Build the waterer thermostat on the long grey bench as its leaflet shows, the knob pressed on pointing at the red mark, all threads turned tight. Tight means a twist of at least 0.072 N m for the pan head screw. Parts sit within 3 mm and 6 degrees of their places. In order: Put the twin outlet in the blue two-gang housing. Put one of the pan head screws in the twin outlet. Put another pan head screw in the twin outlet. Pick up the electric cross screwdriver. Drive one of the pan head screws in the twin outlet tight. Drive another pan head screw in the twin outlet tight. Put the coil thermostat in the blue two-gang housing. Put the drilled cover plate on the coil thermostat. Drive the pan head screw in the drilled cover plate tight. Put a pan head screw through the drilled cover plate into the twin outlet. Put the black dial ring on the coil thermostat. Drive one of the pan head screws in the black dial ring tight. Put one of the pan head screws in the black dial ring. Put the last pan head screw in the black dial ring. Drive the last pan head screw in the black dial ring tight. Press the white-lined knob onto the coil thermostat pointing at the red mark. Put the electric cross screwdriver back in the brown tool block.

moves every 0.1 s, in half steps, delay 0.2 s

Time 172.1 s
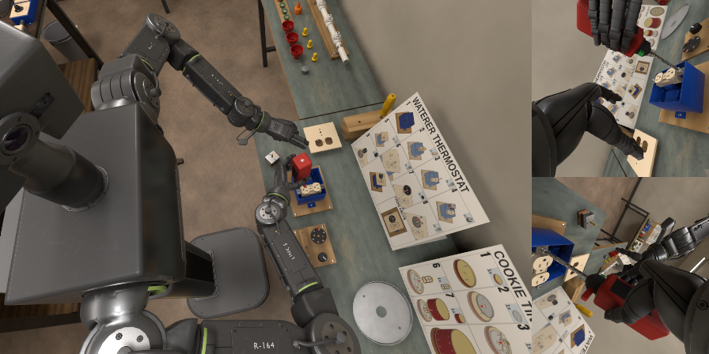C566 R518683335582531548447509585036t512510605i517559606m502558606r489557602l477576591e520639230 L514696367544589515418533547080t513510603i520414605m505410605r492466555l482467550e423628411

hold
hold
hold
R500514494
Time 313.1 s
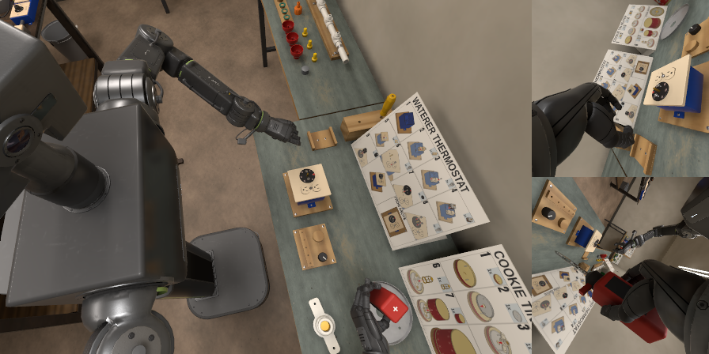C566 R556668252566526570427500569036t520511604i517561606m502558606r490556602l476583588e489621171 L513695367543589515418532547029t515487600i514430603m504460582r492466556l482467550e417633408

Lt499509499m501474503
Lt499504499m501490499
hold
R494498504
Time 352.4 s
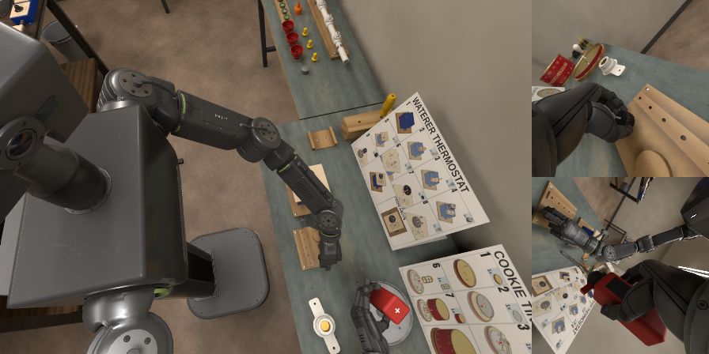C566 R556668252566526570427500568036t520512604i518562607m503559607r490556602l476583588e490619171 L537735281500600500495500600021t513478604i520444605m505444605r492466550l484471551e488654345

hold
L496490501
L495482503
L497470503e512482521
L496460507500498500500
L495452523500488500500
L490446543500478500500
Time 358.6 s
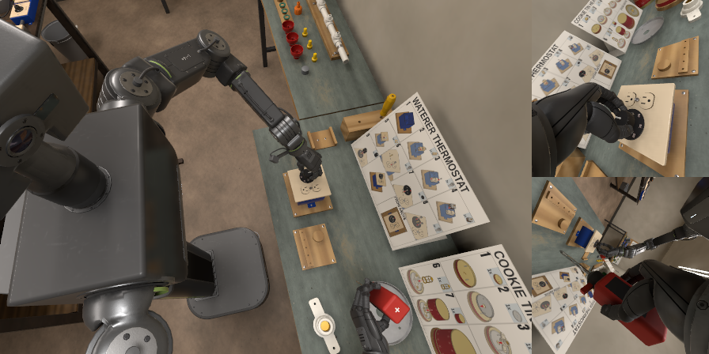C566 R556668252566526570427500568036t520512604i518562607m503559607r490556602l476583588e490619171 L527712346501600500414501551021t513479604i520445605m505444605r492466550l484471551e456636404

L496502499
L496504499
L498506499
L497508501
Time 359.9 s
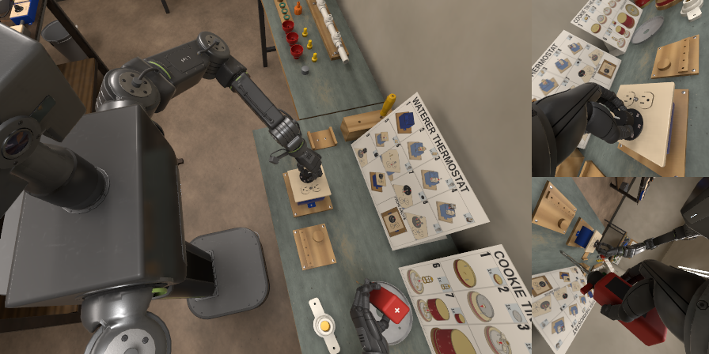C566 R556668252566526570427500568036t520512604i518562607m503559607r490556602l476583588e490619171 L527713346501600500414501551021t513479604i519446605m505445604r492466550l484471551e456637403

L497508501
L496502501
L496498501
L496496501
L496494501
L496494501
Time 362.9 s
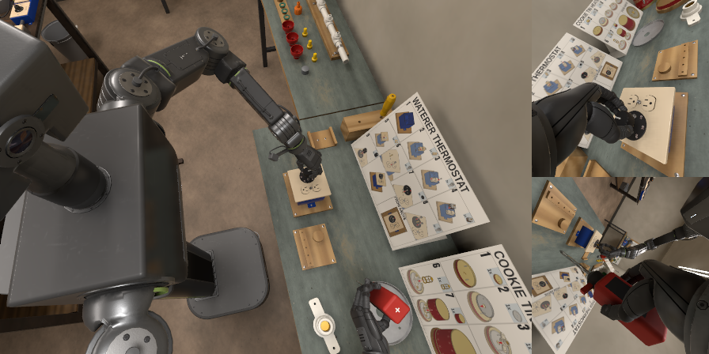C566 R556668252566526570427500568036t520512604i518562607m503559607r490556602l476583588e490619171 L526709346500600500414500551021t513479604i519445605m505444605r492466550l484471551e455635405

hold
hold
L497496501
L497494501
hold
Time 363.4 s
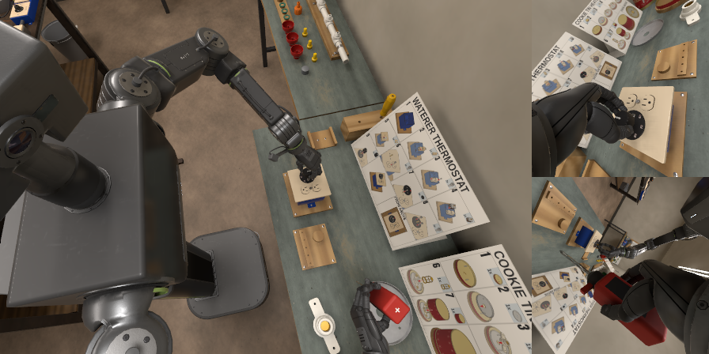C566 R556668252566526570427500568036t520512604i518562607m503559607r490556602l476583588e490619171 L526709346500600499414500551021t513479604i519445605m505444605r492466550l484471551e455635404

L496498501
L496502501
L496504499
hold
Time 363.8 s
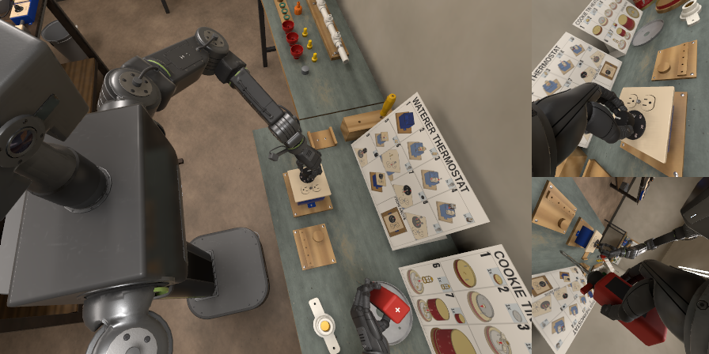C566 R556668252566526570427500568036t520512604i518562607m503559607r490556602l476583588e490619171 L526709346500600499414500551021t513479604i519445605m505444605r492466550l484471551e455635405

hold
hold
hold
L497496501
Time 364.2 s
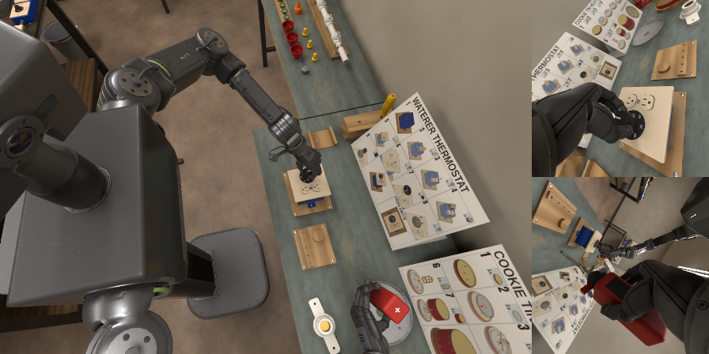C566 R556668252566526570427500568036t520512604i518562607m503559607r490556602l476583588e490619171 L526709346500600499414500551021t513479604i519445605m505445605r492466550l484471551e455635404

L497492501
L499494502e506494500
L499498502e509494499
L499502502
L500504500
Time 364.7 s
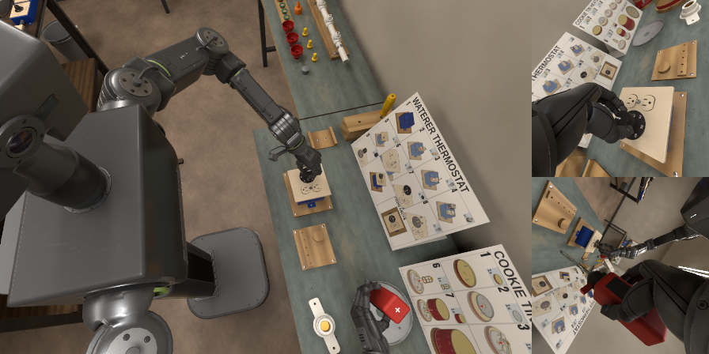C566 R556668252566526570427500568036t520512604i518562607m503559607r490556602l476583588e490619171 L526709346500600499414500551021t513479604i519445605m505444605r492466550l484471551e455635405

L498504499
hold
hold
hold
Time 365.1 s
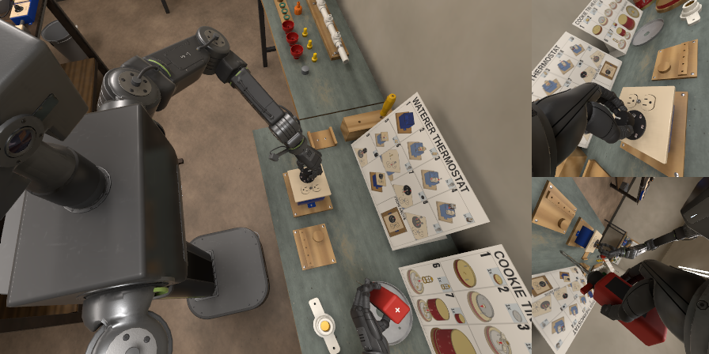C566 R556668252566526570427500568036t520512604i518562607m503559607r490556602l476583588e490619171 L526709346500600499414500551021t513479604i519445605m505444605r492466550l484471551e456634404

L496502501
L496506501
L497510501
L497512501
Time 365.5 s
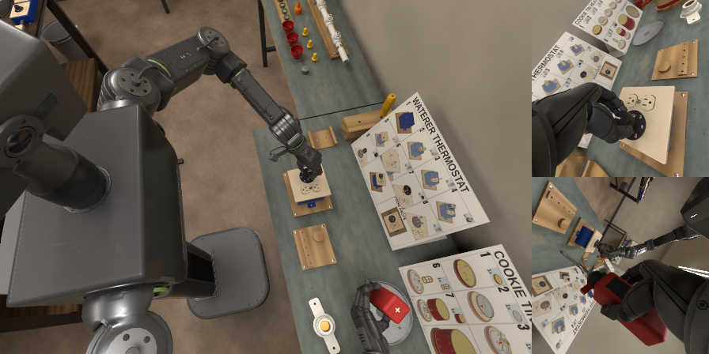C566 R556668252566526570427500568036t520512604i518562607m503559607r490556602l476583588e490619171 L526709346500600499414500551021t513479604i519445605m505444605r492466550l484471551e456634404

L496514501
L495512503
hold
hold
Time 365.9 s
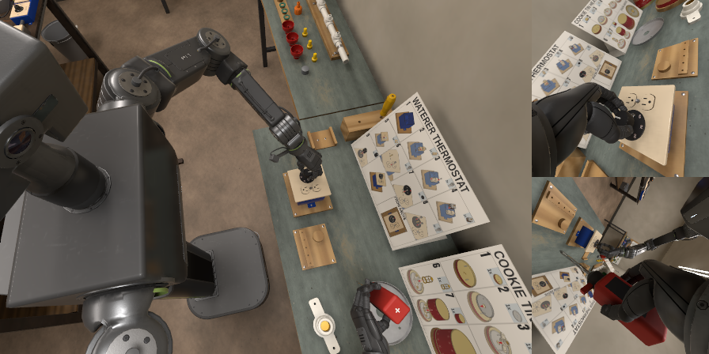C566 R556668252566526570427500568036t520512604i518562607m503559607r490556602l476583588e490619171 L527711346500600499414500551021t513479604i519445605m505444605r492466550l484471551e456635404

hold
hold
hold
L496504501
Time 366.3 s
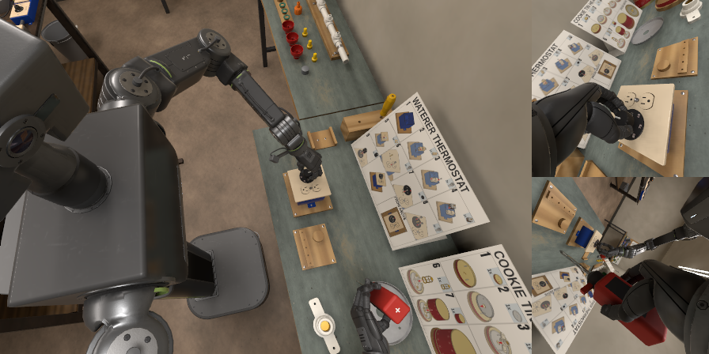C566 R556668252566526570427500568036t520512604i518562607m503559607r490556602l476583588e490619171 L527712346500600499414500551021t513479604i519445605m505444605r492466550l484471551e456635404

L494506500502498501500
L494508500
L495510503
L495510503500498500500
L493512502
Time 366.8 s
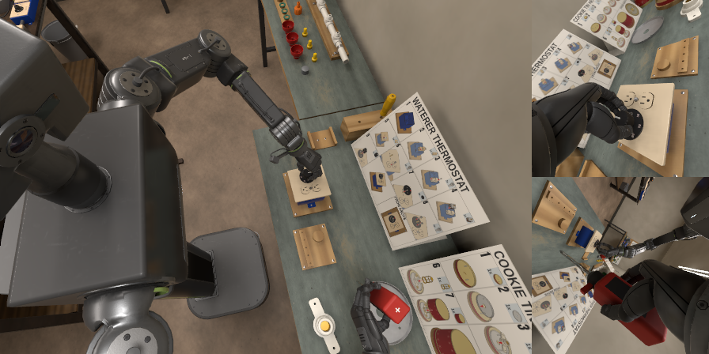C566 R556668252566526570427500568036t520512604i518562607m503559607r490556602l476583588e490619171 L527712346500600500414500550021t512479604i519445605m505444605r492466550l484471551e456636403

L493514502500498500500
L495516503
hold
hold
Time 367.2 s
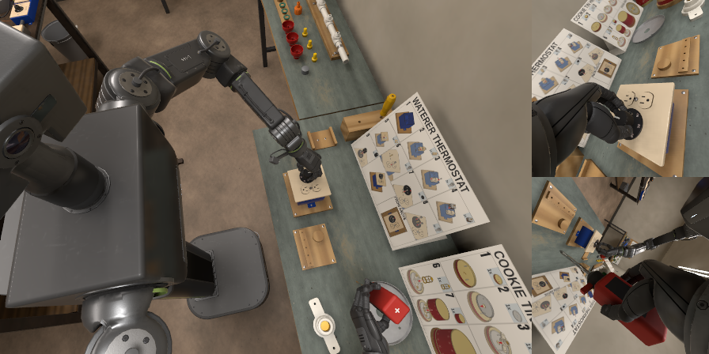C566 R556668252566526570427500568036t520512604i518562607m503559607r490556602l476583588e490619171 L527713346501600500413501550021t512479604i519445605m505444605r492466550l484471551e456637403

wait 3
L493508502
L493504502
L493500502
L493496502
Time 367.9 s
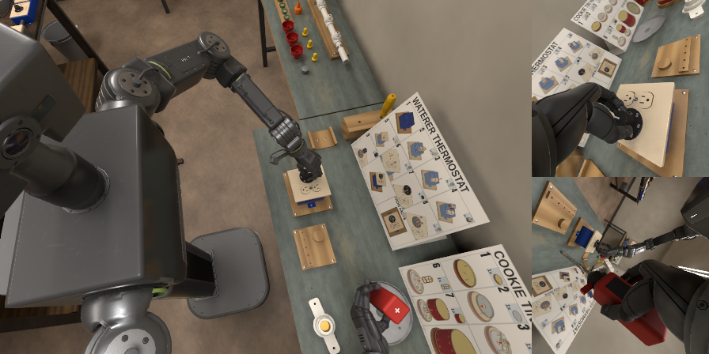C566 R556668252566526570427500568036t520512604i518562607m503559607r490556602l476583588e490619171 L527713346501600500413501549021t512479604i519445605m505444604r492466550l484471551e456637403

L493494502
L493492502
L495492503
L496490501
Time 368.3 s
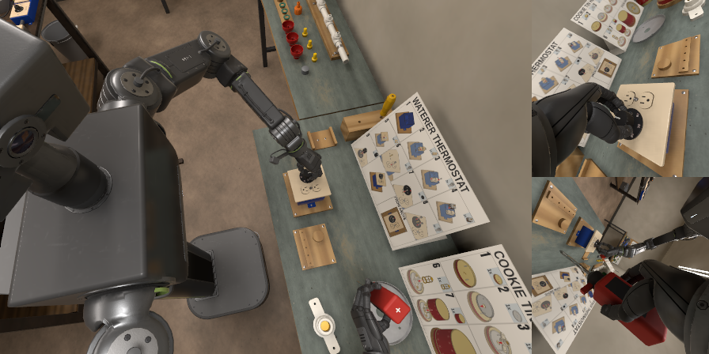C566 R556668252566526570427500569036t520512604i518562607m503559607r490556602l476583588e490619171 L527713346500600500413500549021t512479604i519445605m505444605r492466550l484471551e456637403

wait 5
L496494501
L496498501
hold
hold
hold
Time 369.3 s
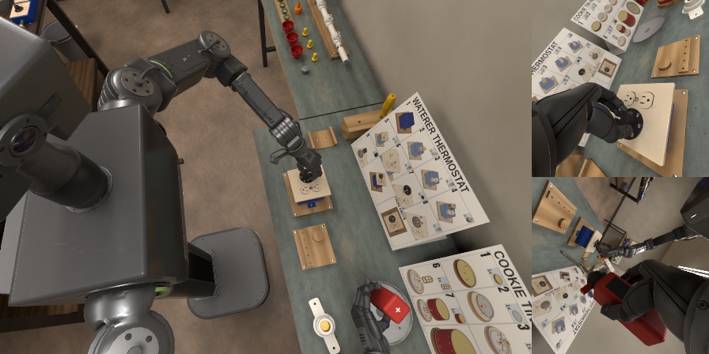C566 R556668252566526570427500568036t520512604i518562607m503559607r490556602l476583588e490618170 L527712346500600500413500549021t512478604i519445605m505444605r492466550l484471551e456636403

Lt502482494i499509497m500510496l500500501
Lt501494499i500503499m500504499l500500501
Lt500501500i500499500m500499500l500500499
Lt500501500i500499500m500499500l500500499
Lt500502500i500498500m500498500
Lt500502500i500498500m500498500
Lt500505500i500495500m500495500r500500501l500499500
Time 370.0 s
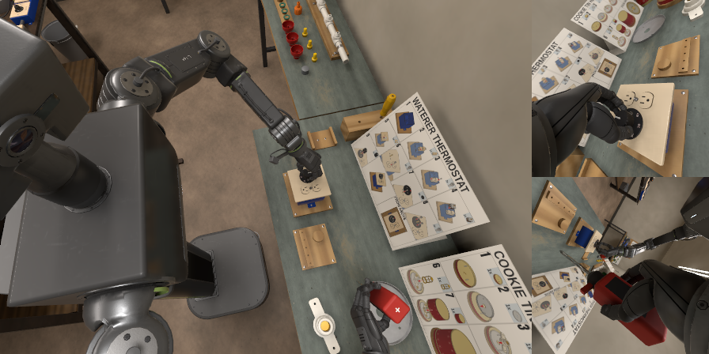C566 R556668252566526570427500568036t520512604i518562607m503559607r490556602l476583588e490619171 L526712346500600500413500549025t512480604i520443605m505441606r492466549l484471551e456636403

Lt500508500i500492500m500491499r500500502
Lm500494499
Lr499499504l500499500
Lt501501500r499500503l500499500
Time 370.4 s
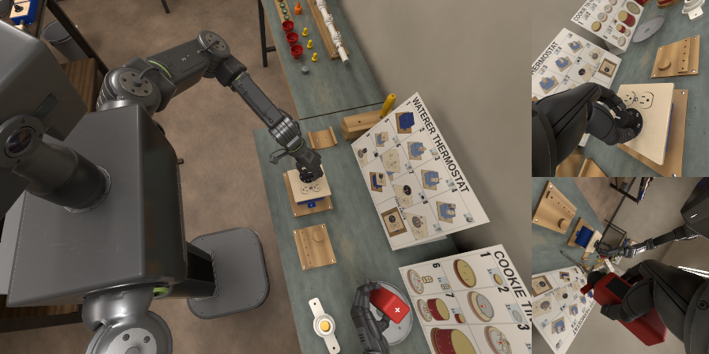C566 R556668252566526570427500568036t520512604i518562607m503559607r490556602l476583588e490619171 L526712346500600500413500549038t512486604i520436605m505434605r492466550l483470551e456636403

Lr500500504l500499500
Lr500500502l500499500
L496494501l500499500
L496490501l500499500
L497482501l500499500
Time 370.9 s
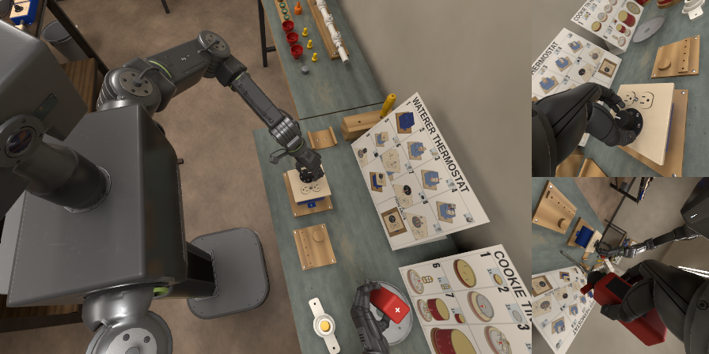C566 R556668252566526570427500568036t520512604i518562607m503559607r490556602l476583588e490619171 L526712346500600500413500549042t513488604i520434605m505433605r492466554l483470551e456636403

L497476501
L497470501
L496470499l500499499
L498474499
